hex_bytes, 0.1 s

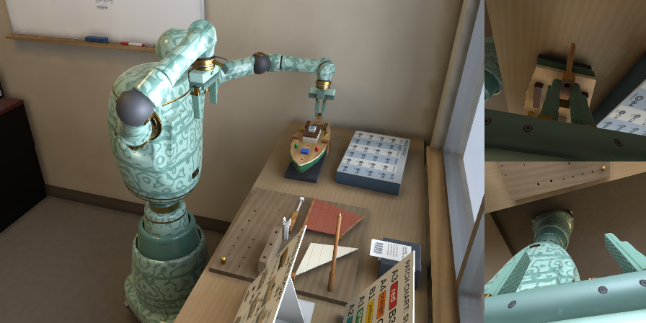R -113 522 1230, 0 100 0, -33 0 -95, 110. L 342 825 1841, -8 97 -24, 95 0 -32, 15. Base. Camera 1800, 0 50 87, 100 1 0

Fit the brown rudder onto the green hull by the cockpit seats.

80080080080080080000080A80081D7F97F5802FFF800800800
